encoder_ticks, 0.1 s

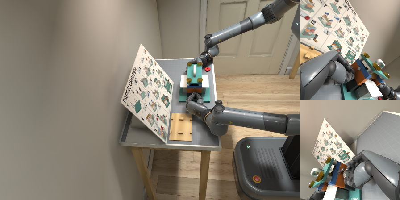R joints 1 45 -19 83 138 -41 -5, 515 -204 856, 5 100 -6, 97 -6 -24, 22, tips 17 27 123, 25 65 124, 6 65 124, -14 43 56. L joints 2 12 -18 86 98 -39 -5, 521 -18 856, -7 -99 -14, -100 7 0, 0, tips 16 -38 124, 24 -49 124, 6 -50 124, -13 -41 64. Torso joints 728. Base. Camera 563 774 1609, 17 -70 -69, -99 -10 -14
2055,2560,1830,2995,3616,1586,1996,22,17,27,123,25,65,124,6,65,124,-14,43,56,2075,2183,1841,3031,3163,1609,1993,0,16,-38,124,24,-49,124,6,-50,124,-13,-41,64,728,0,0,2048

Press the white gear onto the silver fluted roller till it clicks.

2058,2561,1827,2998,3614,1588,1998,7,18,42,119,25,59,123,6,59,122,-13,42,57,2076,2182,1842,3030,3163,1608,1992,0,16,-42,123,24,-50,124,6,-49,124,-13,-41,63,728,0,0,2048
